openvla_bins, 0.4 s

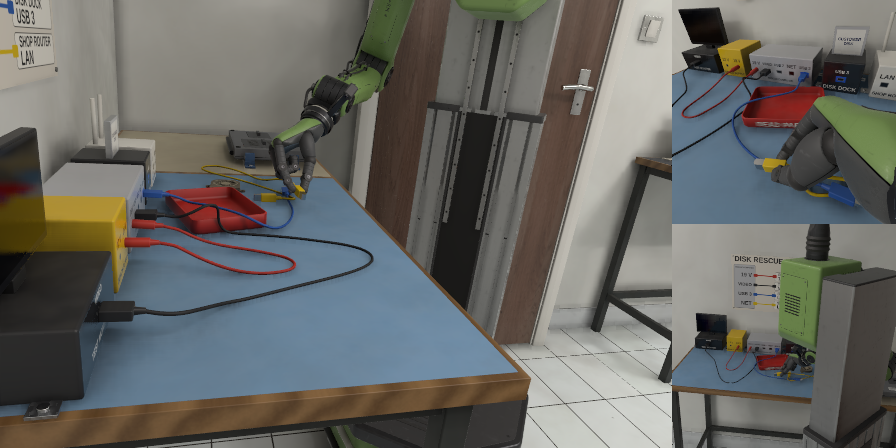R -70 -69 878, 13 96 -25, -92 3 -39, 0, tips 14 35 125, 16 56 126, 6 44 64, -10 42 57. Base. Camera 268, 10 -94 -33

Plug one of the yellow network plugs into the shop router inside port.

152 141 131 128 115 131 0 128 128 128 128 128 128 128 129 128 128 129 127 128 128 128
